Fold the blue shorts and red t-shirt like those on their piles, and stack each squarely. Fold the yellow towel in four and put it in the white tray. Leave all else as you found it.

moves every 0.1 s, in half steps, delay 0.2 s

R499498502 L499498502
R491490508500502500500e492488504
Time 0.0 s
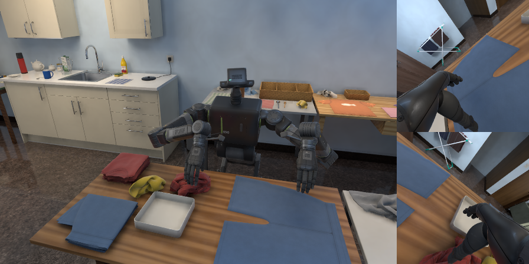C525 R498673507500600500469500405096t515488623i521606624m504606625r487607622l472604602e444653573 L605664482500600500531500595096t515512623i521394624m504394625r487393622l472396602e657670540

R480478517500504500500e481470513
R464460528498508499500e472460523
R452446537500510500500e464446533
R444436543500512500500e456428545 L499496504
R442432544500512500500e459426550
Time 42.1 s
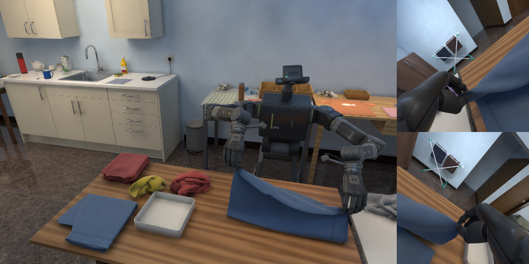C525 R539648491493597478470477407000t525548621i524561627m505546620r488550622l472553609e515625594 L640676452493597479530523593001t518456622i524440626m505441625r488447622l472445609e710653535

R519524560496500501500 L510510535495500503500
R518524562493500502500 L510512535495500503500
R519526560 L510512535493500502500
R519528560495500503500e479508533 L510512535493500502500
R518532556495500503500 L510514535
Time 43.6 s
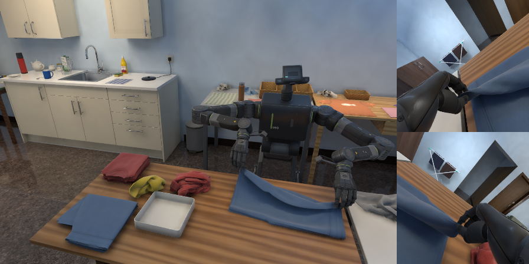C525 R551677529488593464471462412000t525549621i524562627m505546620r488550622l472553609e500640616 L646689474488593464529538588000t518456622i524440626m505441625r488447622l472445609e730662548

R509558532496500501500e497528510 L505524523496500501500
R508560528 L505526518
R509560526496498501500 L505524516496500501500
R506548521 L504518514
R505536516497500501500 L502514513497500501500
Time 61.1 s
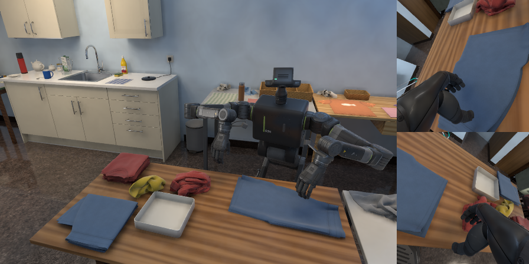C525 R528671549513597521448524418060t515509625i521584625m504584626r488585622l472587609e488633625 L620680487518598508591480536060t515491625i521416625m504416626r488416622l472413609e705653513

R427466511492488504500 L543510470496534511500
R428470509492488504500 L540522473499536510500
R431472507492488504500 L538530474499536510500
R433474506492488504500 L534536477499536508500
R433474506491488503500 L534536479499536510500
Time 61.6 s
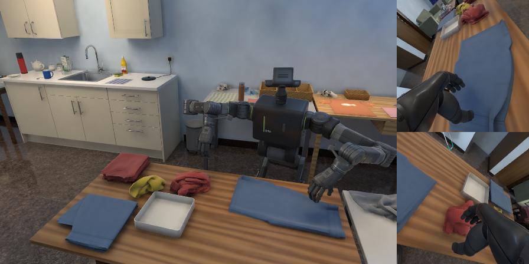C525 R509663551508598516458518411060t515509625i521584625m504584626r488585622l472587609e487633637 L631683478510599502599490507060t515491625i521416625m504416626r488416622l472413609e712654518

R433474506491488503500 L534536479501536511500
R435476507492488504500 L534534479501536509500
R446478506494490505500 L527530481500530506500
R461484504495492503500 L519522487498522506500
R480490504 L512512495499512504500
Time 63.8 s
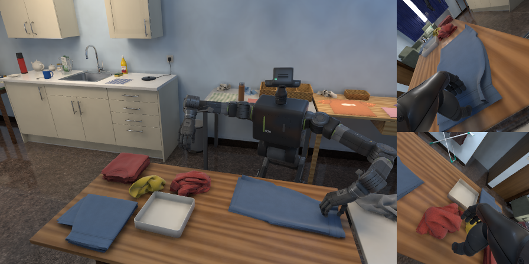C525 R488656553503600509470509405060t515509625i521584625m504584626r488585622l472587609e487633645 L643701475500600500595500469035t515479625i521428625m504429625r488428622l472426609e716658522

L509504526t500494499r500505500l500505500
L510502528t501483496i499509498m500505499r500506500l500507500
L509500530t502475492i499513496m500508498r500506500
L509498532t502483495i500510497m500506498l500504500
L511498533t501497499i500503499m500503499r500504500l501504500
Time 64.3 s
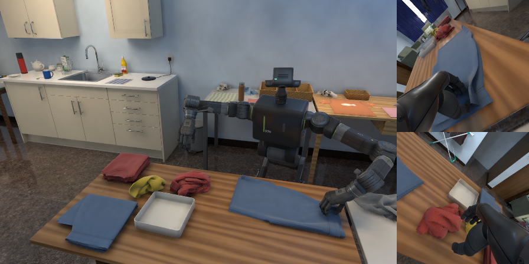C525 R488656553503600509470509405060t515509625i521584625m504584626r488585622l472587609e487633645 L645704481500600500595500469016t515467623i521437625m504435625r488436622l472434609e721656526

L511498531t499507503i500499502m500501501r500504500
L511498531t499509503i500497502m500500501l500503500
L509498530t499508503m500500501l500502500
L509498532m500501501r500502500l500503500
L509496530m500500501l500502500
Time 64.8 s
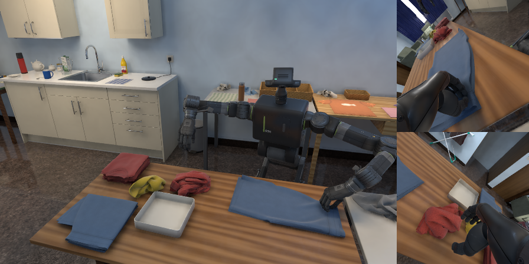C525 R488656553503600509470509405060t515509625i521584625m504584626r488585622l472587609e487633645 L647704488500600500595500469006t515462622i521441624m504440624r488442622l472440609e726652530

L507488523t500504501i500497500m500498500r500498500l500498500
L504482514t500505501i500497501m500496500r500495500l500494500
L499476497t500511501i500490501m500490500r500492499l498487500
L493474483t500505501i500496501m500496501r500493500l500493500
L487476469t500508500i500493500m500493500r500490500l500491500
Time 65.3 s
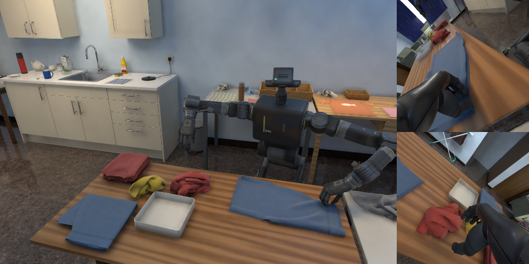C525 R488656553503600509470509405060t515509625i521584625m504584626r488585622l472587609e487633645 L649701493500600500595500469016t515468624i521437625m504437625r488440622l472438609e729649533

L483478461t500502500i500499500m500499500r500495500l501497500
L480482456t500507500i500493500m500493500r500492500l501493500
L481486454t500502500i500498500m500498500r500498500l500498500
L481494454t500507500i500493500m500493500r500493500l500493500
L481500454t500502500i500498500m500498500r500498500l500498500
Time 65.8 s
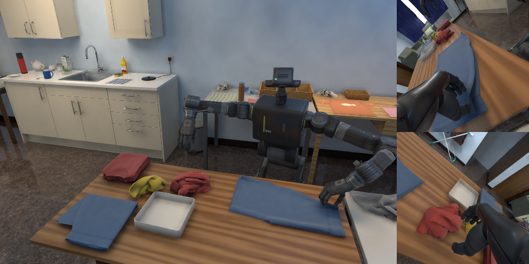C525 R488656553503600509470509405060t515509625i521584625m504584626r488585622l472587609e487633645 L645697484499600500595501469034t515477624i521429626m504429625r488428621l472426610e721655526

L483504455t500507500i500493500m500493500r500493500l500493500
L483504455t500502500i500498500m500498500r500498500l500499500e459510470
L487504462t500507500i500493500m500493500r500493500l500493500
L490502472t501507500i500493500m500493500r500493500l500493500
L494500486m500494500
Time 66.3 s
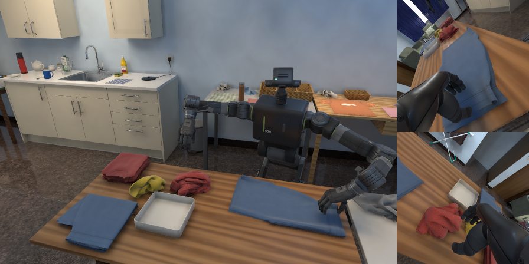C525 R488656553503600509470509405060t515509625i521584625m504584626r488585622l472587609e487633645 L640697472500600500595501469046t514483624i521422626m504422625r488422621l472420610e711659519

hold
Lt500502500
hold
hold
L503504505
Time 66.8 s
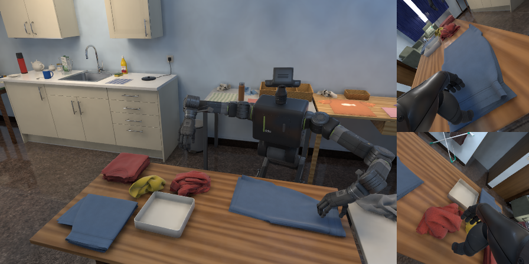C525 R488656553503600509470509405060t515509625i521584625m504584626r488585622l472587609e487633645 L639698469500600500595500469060t515491624i521416626m504416625r488415621l472413610e709659517

L502508507
L503516509
L503520511
L503520509
L502516507
L501512504
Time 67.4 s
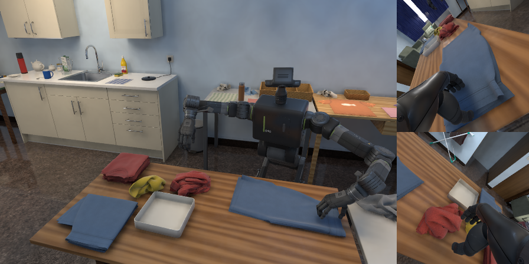C525 R488656553503600509470509405060t515509625i521584625m504584626r488585622l472587609e487633645 L640701471500600500595500469060t515491624i521416626m504416625r488415621l472413610e711660519

L501510504
L499506502
L499506502
hold
hold
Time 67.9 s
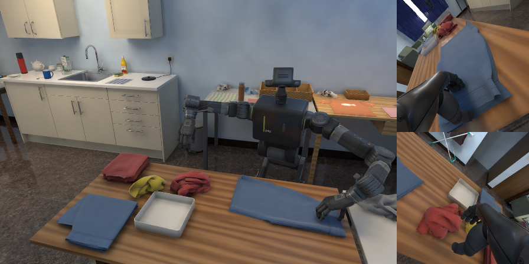C525 R488656553503600509470509405060t515509625i521584625m504584626r488585622l472587609e487633645 L640704472499600500595500469060t515491624i521416626m504416625r488415621l472413610e711661519

L501502503501500498500t500498500i500502500m500501500r500502500l500501500
Lt500493500i500503500r500506500l500506500
Lt501487500i500506500m500503500
Lt501483499i500508500m500505500l500505499
Lt501484498i500509499m500506499r500503500l500503499
L502502501i500509499m500507499r500505500l500505500
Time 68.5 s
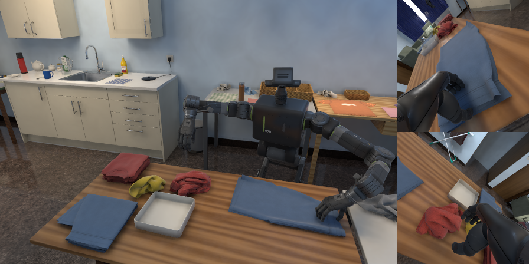C525 R488656553503600509470509405060t515509625i521584625m504584626r488585622l472587609e487633645 L640704472500600500595500469047t516481624i521419626m504418625r488421621l472419610e711661519

Lt500495499m500505500r500506500l500505500
Lt500502500i500503500r500503500l500502500
Lt499508502i500499501m500500501r500498500l500498500
Lt499511502i500497501m500498501r500495500l500495500
Lt499511501i500497500
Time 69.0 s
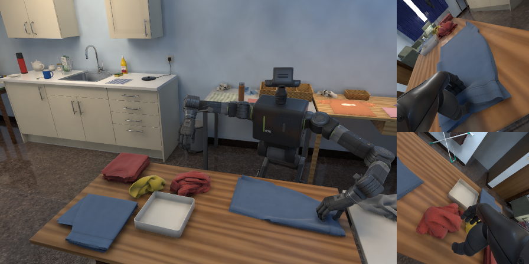C525 R488656553503600509470509405060t515509625i521584625m504584626r488585622l472587609e487633645 L640704472500600500595500469035t516475623i521425625m504424625r488426622l472424609e711661519

Lt500509500i500497500m500498500
Lt500507500i500497500
hold
Lt500499500i501500500m500501500r500502500l500502500
Lt501492500i500503500r500506500l500506500
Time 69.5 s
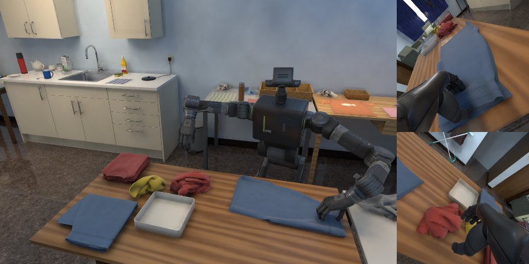C525 R488656553503600509470509405060t515509625i521584625m504584626r488585622l472587609e487633645 L640704472500600500595500469049t515486624i521423625m504422625r488421621l472420609e711661519

Lt501484498i500507499m500503500
Lt502478496i500510498m500505499
Lt501481496i500511498m500506499r500504500l500503500
Lt501489498i500508499m500506499r500505500l500504500
Lt500497500i500505500m500505500r500506500l500505500
Lt500502501i500503500r500505500l501505500
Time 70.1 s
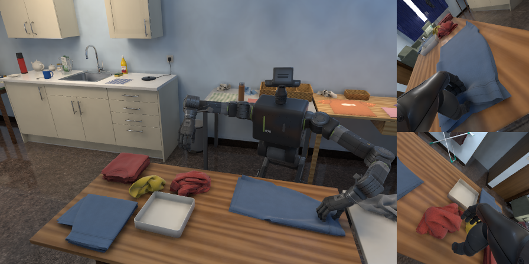C525 R488656553503600509470509405060t515509625i521584625m504584626r488585622l472587609e487633645 L640705472500600500595500469020t516465621i521433624m504427624r488428622l472427609e711661519

Lt499503501m500503500r500505500l501505500
Lt499503501i500502500m500503500
Lt500501501r500503500
Lt500494499i500505500m500504500l500502500
Lt501490497i500507498m500505499r500502500
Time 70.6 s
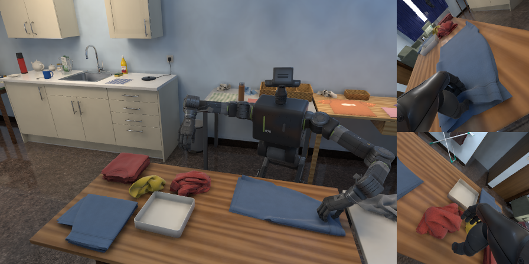C525 R488656553503600508470509405060t515509625i521584625m504584626r488585622l472587609e487633645 L640705472500600500595500469019t516467622i521435624m504431624r488435622l473434609e711661519

Lt501488496i500508498m500506499r500502500l500502500
R502498501 Lt501490497i500508498m500505499r500503500l500503500
Lm500504499
Li499507499m500504500r500503500l500502500
Lt500495498l500502500
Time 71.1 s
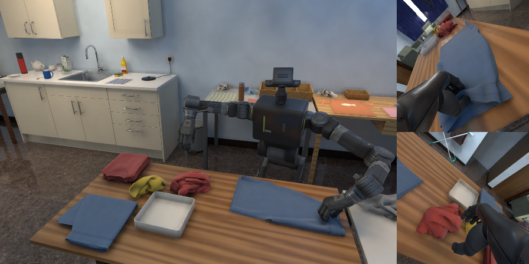C525 R488656553503600509470509405060t515509625i521584625m504584626r488585622l472587609e487633645 L640705472500600500595500469005t517457620i521439624m504436624r488438622l473437609e711661519

Lt500494498i499508498m500504500r500503500l500502500
Lt500493498i500509498m501504499r500503500l500502500
Ll500502500
Lt501492497i500509497m500504499r500503499l500502500
Lt501491497i500510497m500504499r500503499l500502500
Lm500504499
Ll500501500
Lt500490497m500504499r500502500l500501500
Lt500490496l500501500
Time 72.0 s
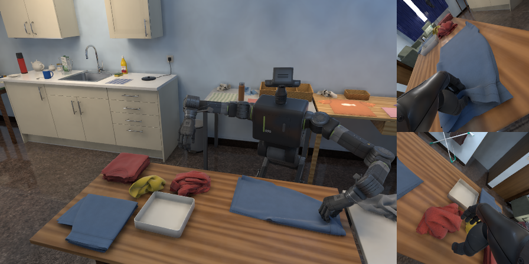C525 R488656553503600509470509405060t515509625i521584625m504584626r488585622l472587609e487633645 L640704472500600500595500469002t517457621i522440625m504441625r487443622l472443609e711661519

Li499511496r500503500l500501500
Lt500489496m500505498l500501500
Ll500501500
L501500503
L501496503l500501500
L499494502i499512496
L499490502r500502499
L499490502
hold
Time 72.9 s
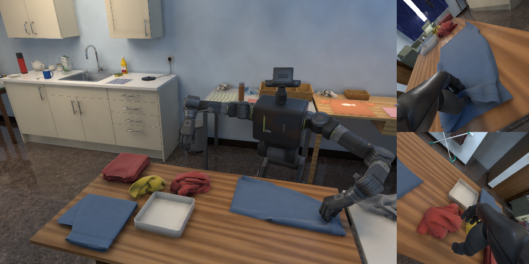C525 R488656552503600509470509405060t515509625i521584625m504584626r488585622l472587609e487633645 L640704472500600500595500469001t516457622i521441625m504441624r487444622l472444609e711661519

Lt501488495
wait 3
Lt500492497i499510497m500504499
L502496501t500493497m500503499
L504496501t500497499i500507498m500502500r500499500l500498500
L504496501t499504501i500502499m500499500r500496500l500495500
L504496501t499513502i500494499m500493500r501492499l500489500
Lt499509502i500497500m500497500r501495499l500494500
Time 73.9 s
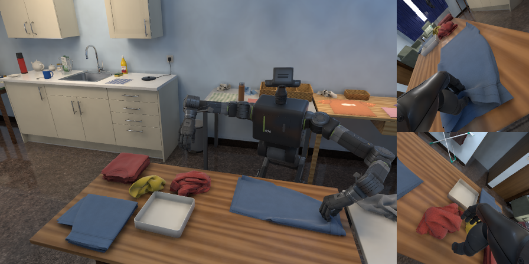C525 R488656553503600509470509405060t515509625i521584625m504584626r488585622l472587609e487633645 L640703472500600500595500469002t516459622i521441626m504441625r487444622l472443609e711660519

L504498499t499512501i500491500m500493500r500491500l500492500
Lt500504500i500497500m500498500r500496500l500497500
L504496501t500508500i500493500m500493500r500492500l500492500
Lt500502500i500498500m500498500r500498500l500497500
L504496501t500506500i500494500m500493500r500493500l500493500
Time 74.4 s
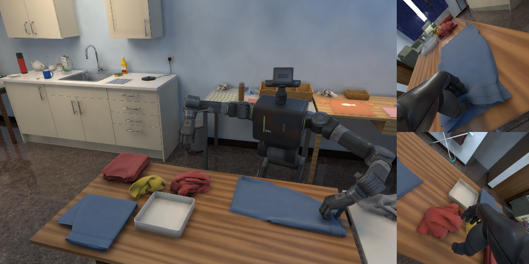C525 R488656553503600509470509405060t515509625i521584625m504584626r488585622l472587609e487633645 L641703471500600500595500469023t515472624i521434625m504435625r488434621l472433609e711660519

L504496499499500502500t500502500i500498500m500498500r500498500l500498500
L507494498t500507500i500493500m500492500r500493500l500493500
L509494499501500503500t500503500i500498500m500498500r500498500l500498500
L509494499501500503500t500507500i500493500m500493500r500493500l500493500
L509494499501500503500t500502500i500498500m500498500r500498500l500498500
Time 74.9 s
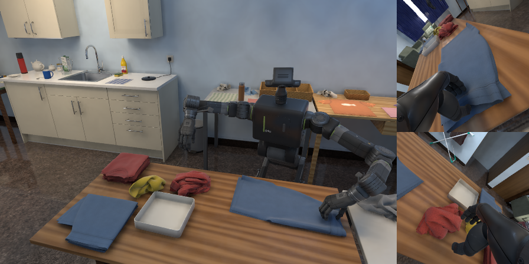C525 R488656553503600509470509405060t515509625i521584625m504584626r488585622l472587609e487633645 L642702471499600500595501469037t515479624i521427625m504427625r488426621l472424609e712660519

L508494501t500507500i500493500m501493500r500493500l501493500
L508494501501500503500t500502500i500498500m501498500r500498500l501498500
L508494501t500507500i500493500m500494500r500493500l501495500
L509494499501500503500t500502500i500498500m500499500r500498500l500499500
L509494499t501507500i500493500m500493500r500493500l500493500
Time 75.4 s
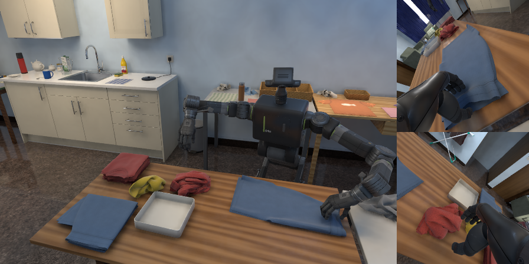C525 R488656553503600509470509405060t515509625i521584625m504584626r488585622l472587609e487633645 L643701471497600501595503469050t515485624i521421625m504420625r488420622l473418610e713660520

L506494500499500504500t501509500i500492500m500491500r500492500l500494499
L504496501m500492500
Lt500505500l500497499
L502498501
hold
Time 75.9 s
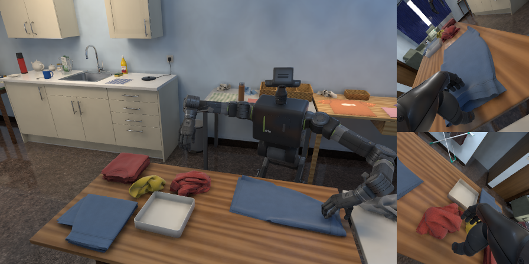C525 R488656553503600509470509405060t515509625i521584625m504584626r488585622l472587609e487633645 L645700470495600501595505469070t515496624i521411625m504410625r488410622l473413610e714659521

hold
L499500502i500499500m500499500r500499500l500499500
L497502503t500501500i500498500m500498500r500498500l500498499
L497506503
L497508503502500501500t500502500i500498500m500498500r500498500l500497499
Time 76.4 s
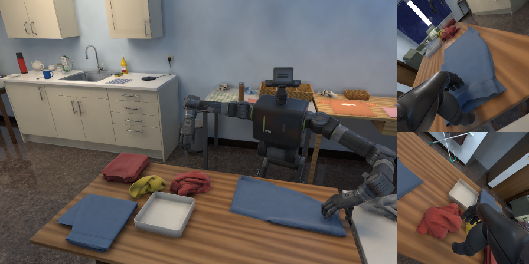C525 R488656553503600509470509405060t515509625i521584625m504584626r488585622l472587609e487633645 L645701470495600501595505469073t515497624i521409625m504409625r487409622l473408608e714660521

L497510503
L495510503
L497508503
L499508502
L499508502
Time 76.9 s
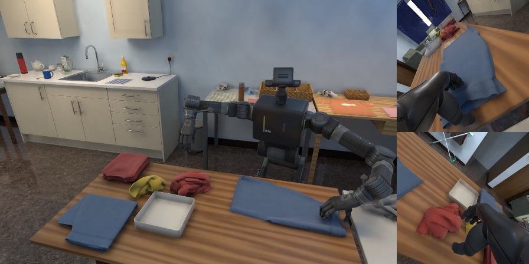C525 R488656553503600509470509405060t515509625i521584625m504584626r488585622l472587609e487633645 L644703470495600502595506469076t515499624i521408625m504407625r487407622l472406607e713661520

L499508502
L499506502
L501504503
hold
hold
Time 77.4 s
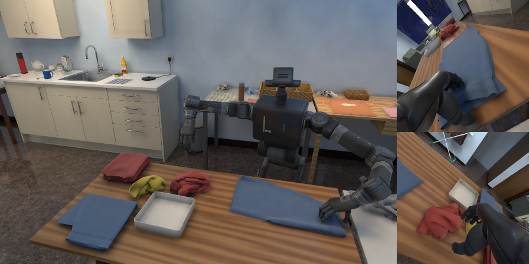C525 R488656553503600508469509405060t515509625i521584625m504584626r488585622l472587609e487633645 L644705470495600502595505469077t515499624i521408625m504408625r487407622l472405607e713661520

L499504502t500496500i500502500m500501500r500505500l500505502
Lt500491500i500504500m500502500r500506500l500506502
L497504503t501484500i500507500m500504500
L494504505t501483500i500508500m500505500r500504500l500503500
L494504505501500503500t501480499i500510500m500507500r500504500l500503500
L496504505t501481499i500511500m500508500r500506500l500505500
L497504503t500488499i500508500m500508500r500507500l500506500
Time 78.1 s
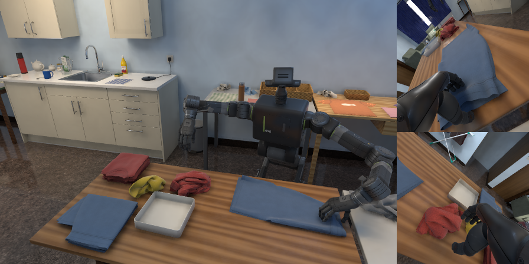C525 R488656553503600509470509405060t515509625i521584625m504584626r488585622l472587609e487633645 L643705471495600502595505469061t515489624i521415625m504411625r487414622l473412609e712662520

L497504503t500495500m500506500r500507500
L497504503499500502500t500502500i500502500r500503500
L497504503t499507501i500499500m500502500r500499500l500499500
L497504503t499510501i500497500m500501500r500497500l500498500
L497504503502500501500t499508501i500499500m500502500r500499500l500499500
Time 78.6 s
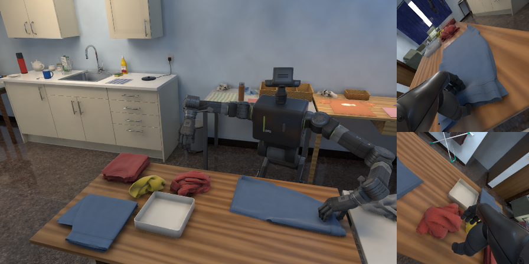C525 R488656553503600509470509405060t515509625i521584625m504584626r488585622l472587609e487633645 L641705471493600502595507469042t516478624i521422625m504419625r488422622l473419609e712662520

L497504503t499508500m500503500l500501500
L497506503501500503500t499504500i500502500r500503500l500503500
Lt500499500i500501500m499500500r500505500l500506500
L499506504t500492500i500503500m500501500r500505500
L497506503t500485498i500506499m500502499l500503500
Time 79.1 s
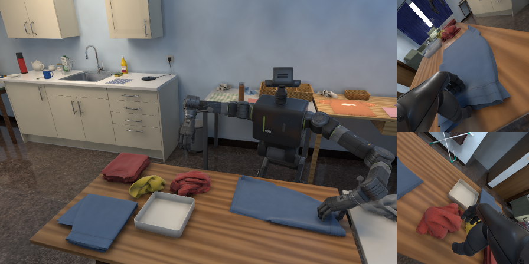C525 R488656553503600508470509405060t515509625i521584625m504584626r488585622l472587609e487633645 L640705472492600502595508470046t516483624i521422625m504421625r488421622l473420609e712662520

L494506505501500503500t501479496i500510498m500504499
L492506504t501480495i500509498m500505499r500502500l500502500
L494504505501500504500t501486497i500508499m500506500r500504500l500503500
L497502503t501492498i500508499m500505500r500505500l500504500
L499502504501500503500t501495499m500504500r500504500l500504500
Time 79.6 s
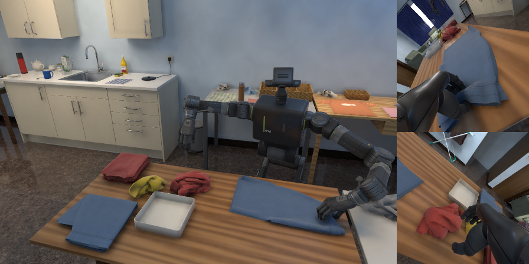C525 R488656553503600509470509405060t515509625i521584625m504584626r488585622l472587609e487633645 L639705472491600503595509470022t516464621i521429624m504426624r488426622l472425609e712663520

L497502503t500496499i500506499m500504500r500504500l500504500
L497502503501500503500i500506499m500504500r500503500l500504500
Lt500495499i500506499r500503500l500503500
L499502504501500503500i500506499m500503500r500503500l500503500
L497502503501500503500t501495499m500503500
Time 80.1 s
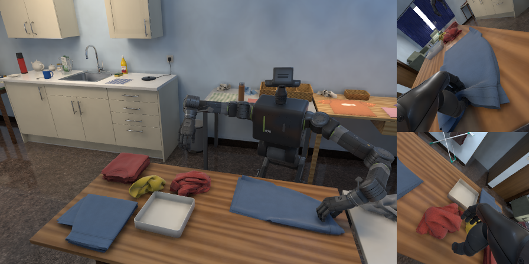C525 R488656553503600509470509405060t515509625i521584625m504584626r488585622l472587609e487633645 L638705472489599504595512470010t516458620i521435624m504432624r488432622l472431609e712663520

L497502503501500504500i499506499m500503500r500503500l500503500
L497502503501502504500t500495499m500503500
L497500503501502504500i500506499r500502500l500502500
L497502503503500505500t501493498m500503500r500502500l500502500
L497502503503500505500i500507499r500503500l500502500
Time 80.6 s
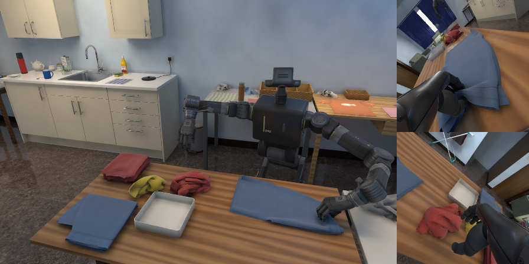C525 R488656553503600508470509405060t515509625i521584625m504584626r488585622l472587609e487633645 L637705473485599504594515469006t516457620i520438624m504435624r488436622l472434609e712664521

Lt501492497m500503499l500502500
Lm500503499
Li500507497m500503499r500502500l500502500
Lm500503499
hold
hold
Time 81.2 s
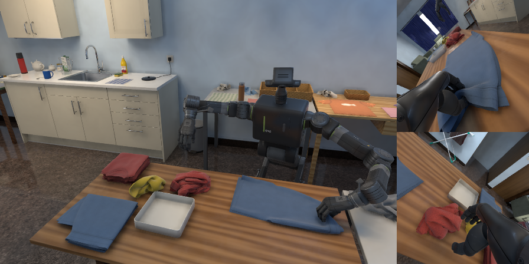C525 R488656553503600509470509405060t515509625i521584625m504584626r488585622l472587609e487633645 L636705473483598506593518469004t516457620i521438624m504437624r487439622l472438609e712664521

Li499508498
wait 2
L494490505e501490498
L490476505499500497500t501491497
L481454507499500496500
L476442509498500493500m500503499
L469436513497500495500r500502499
L466440514496500492500i500509497l500501500
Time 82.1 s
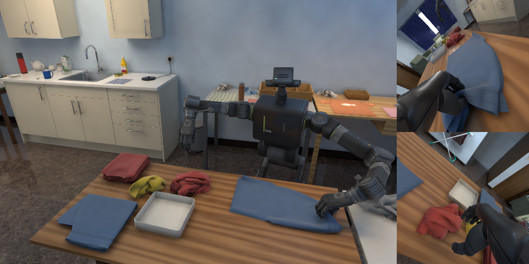C525 R488656552503600509470509405060t515509625i521584625m504584626r488585622l472587609e487633645 L633698474485599505594515469004t516457621i520438625m504437624r487440622l472438609e711661519

L460444515498500493500
L455446515498500493500
L453450517498500493500
L450450518496500492500
L450456518497500491500
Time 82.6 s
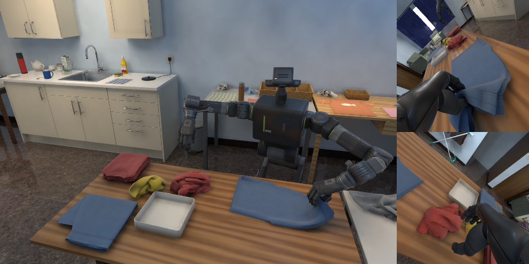C525 R488656553503600509470509405060t515509625i521584625m504584626r488585622l472587609e487633645 L623685477492600503595509469004t516457621i521438625m504438624r487441621l472439609e704659514

L448458519497500491500
L445464520498500493500
L441466521498500493500
L441472521496500492500t501490496e448482477
L439476521496500492500e446480479
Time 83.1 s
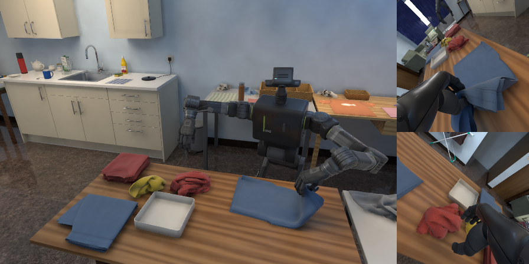C525 R488656553503600509470509405060t515509625i521584625m504584626r488585622l472587609e487633645 L610675481499600501595501469004t516457621i521438625m504438624r487441621l472439609e693656508

L438478522498500493500
L436478522498500493500
L436480522496500492500
L438486522496500492500
L438492522497500495500
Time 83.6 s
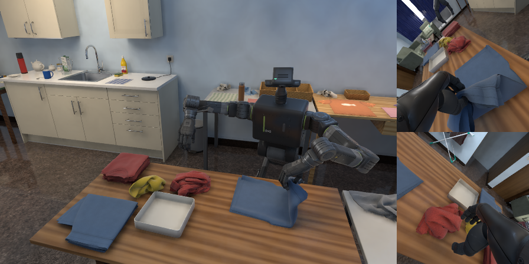C525 R488656553503600509470509405060t515509625i521584625m504584626r488585622l472587609e487633645 L594670486506600498595494469004t516457621i521438625m504438624r487441621l472439609e678652504

L438498522497500495500
L439506521497500495500
L439512521497500495500
L439516521497500495500
L441516521497500495500e445492501
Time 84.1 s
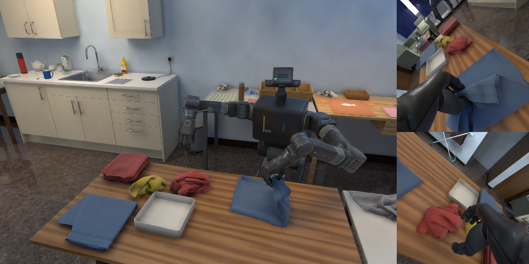C525 R488656553503600509470509405060t515509625i521584625m504584626r488585622l472587609e487633645 L579671491512599496594488469004t516457621i521438625m504438624r487441621l472439609e663650503

L441520521497500495500
L443522520497500495500
L443526522497500495500
L445528520
L448534519499500497500
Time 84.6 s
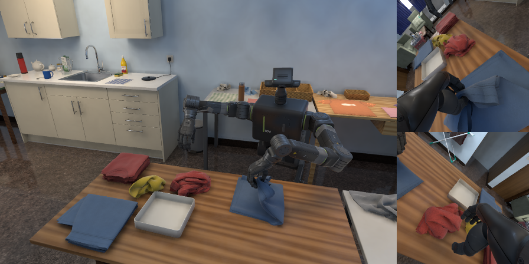C525 R488656553503600509470509405060t515509625i521584625m504584626r488585622l472587609e487633645 L563677496517598494594482469004t516457621i521438625m504438624r487441621l472439609e649649504

L450538518499500497500
L453540517
L455540517499500497500
L457544516
L460546515
